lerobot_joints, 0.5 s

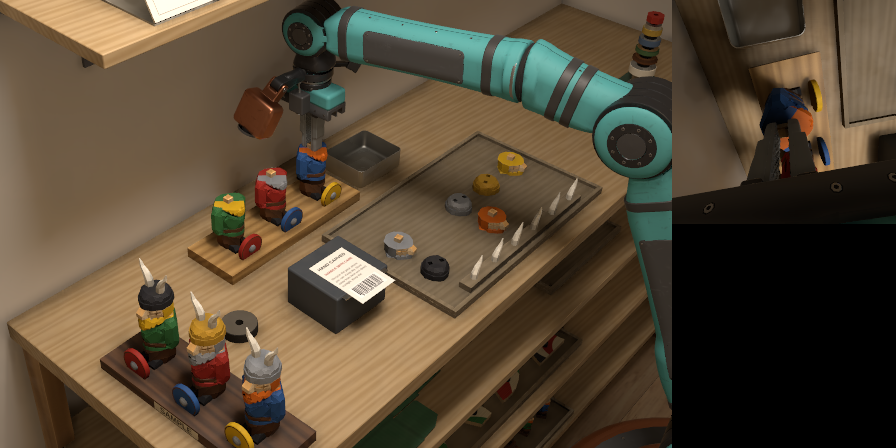R joints -17 19 75 0 86 -80, 816 231 129, 0 0 -100, -99 -12 0, 11. Base. Camera -241 1190 1043, 57 -55 -61, -68 -73 3
{"j1.pos": -17.0, "j2.pos": 18.9, "j3.pos": 74.8, "j4.pos": 0.0, "j5.pos": 86.1, "j6.pos": -79.7, "grip.pos": 10, "forward.pos": 0.0, "left.pos": 0.0, "turn_left.pos": 0.0}

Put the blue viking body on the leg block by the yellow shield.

{"j1.pos": -17.0, "j2.pos": 18.9, "j3.pos": 75.2, "j4.pos": 0.0, "j5.pos": 85.7, "j6.pos": -79.7, "grip.pos": 0, "forward.pos": -0.1, "left.pos": -0.2, "turn_left.pos": 0.0}
